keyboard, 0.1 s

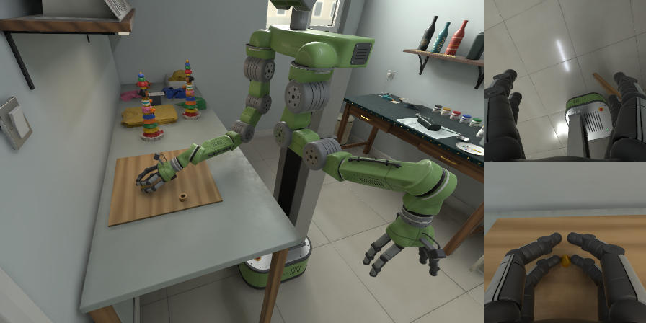R -390 628 739, -85 42 -32, -36 0 93, 6, tips 18 -12 145, 18 11 145, -18 15 146, -18 -15 147. L 434 540 345, 9 98 -17, -100 9 1, 126, tips 18 74 147, 18 -74 147, -18 -74 147, -18 74 147. Base. Camera 664, 2 56 83, 100 -4 0

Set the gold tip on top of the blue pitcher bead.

R> r1 x2
